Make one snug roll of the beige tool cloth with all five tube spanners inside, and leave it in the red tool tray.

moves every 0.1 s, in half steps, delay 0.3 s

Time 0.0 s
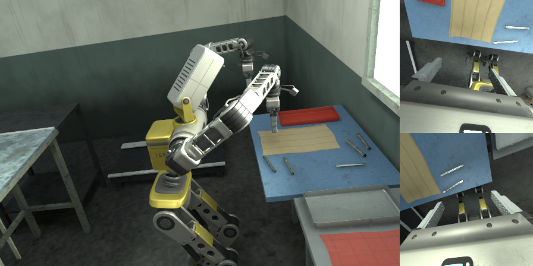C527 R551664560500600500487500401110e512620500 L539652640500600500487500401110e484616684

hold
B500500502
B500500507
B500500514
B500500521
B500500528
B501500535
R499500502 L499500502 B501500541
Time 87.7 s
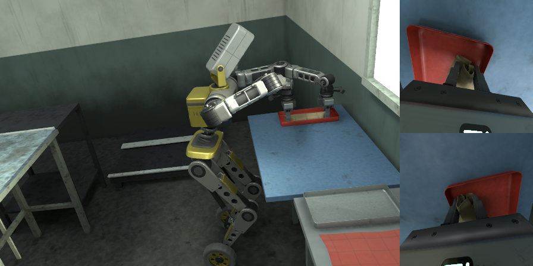C527 R591723679500600501508499600030e561642618 L642724675500600500493500400030e594665728

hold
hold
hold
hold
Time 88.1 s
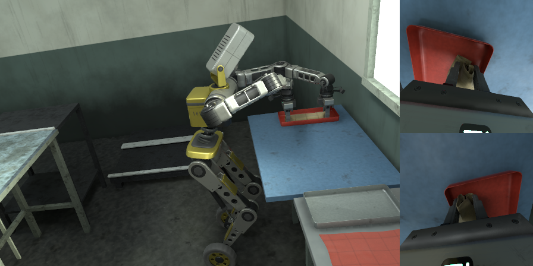C527 R591723679500600501508499600030e561642618 L642724675500600500493500400030e594665728

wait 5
R500498500 L500498500
R501494498 L500492500
R501484496498500499500 L500484500
R499468496 L500474500
R496452493 L500462500
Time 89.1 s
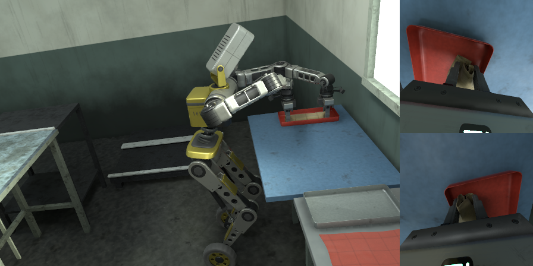C527 R591723679500600501508499600030e560642618 L642724675500600500493500400030e594664728

R491438481 L500454500
R484432465 L498448501
R477432444 L496440501
R471436430 L491432502
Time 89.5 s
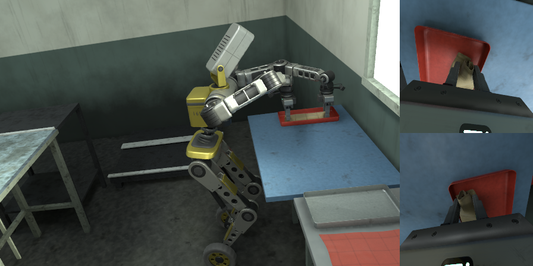C527 R590715677500600500508500600030e558636615 L642717675500600500493500400030e594661728

R465442419 L489428503
R465452421 L487432503
R474466440 L489448503
R485480463 L491468502
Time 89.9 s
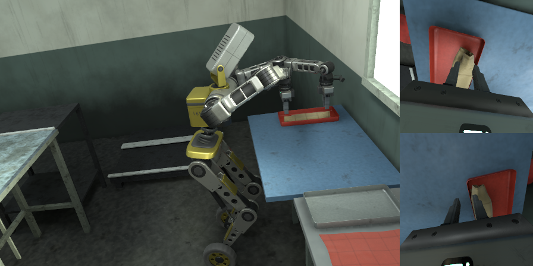C527 R584699662501600500508500600030e552626600 L641702675500600500493500400030e593655729

R492492483 L498486501
hold
R500500500 L500500500
hold
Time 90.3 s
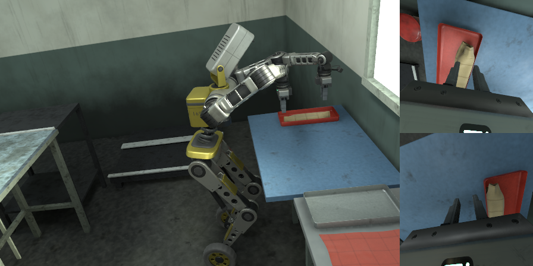C527 R580694653501600500508500600030e547623590 L639694676500600500493500400030e592651729

hold
hold
hold
hold
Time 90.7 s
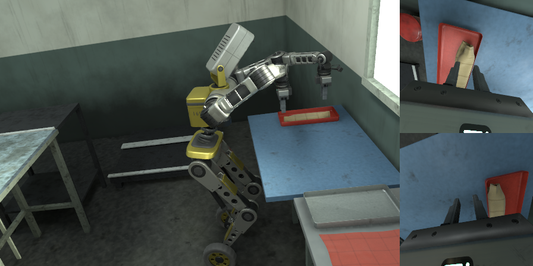C527 R580694653500600500507500600030e547623590 L639694676500600500493500400030e592651729

hold
hold
hold
hold
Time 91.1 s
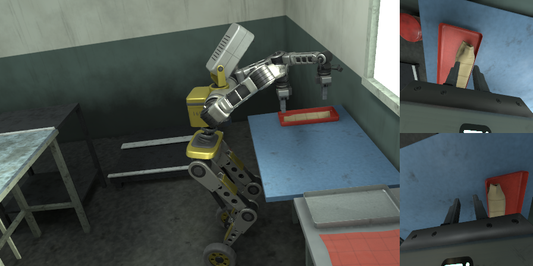C527 R580694653500600500508500600030e548623590 L639694676500600500493500400030e592651729

done
